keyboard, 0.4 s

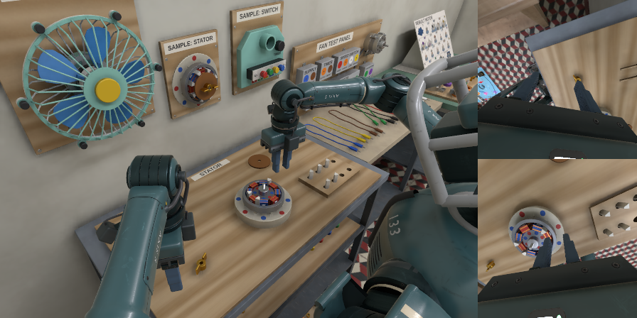R 109 515 671, 0 100 0, 87 0 50, 23. L -123 484 336, 0 100 0, -21 0 98, 70. Base. Camera 642, -1 59 81, 100 1 0

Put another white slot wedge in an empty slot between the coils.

R> d78 f11 w49 q9
